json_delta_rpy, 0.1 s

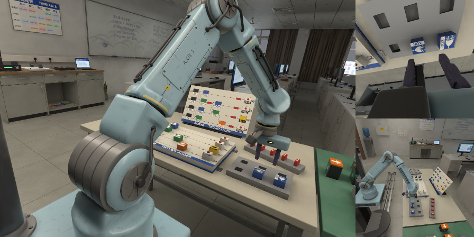R 532 -170 104, 0 0 -100, -2 -100 0, 46. Base. Camera -128 -248 415, 80 52 -31, 56 -83 7

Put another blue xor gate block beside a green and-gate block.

{"arm": {"position": {"x": 0.5, "y": -16.4, "z": -4.3}, "rotation": {"roll": 0.0, "pitch": 0.0, "yaw": -0.2}}}
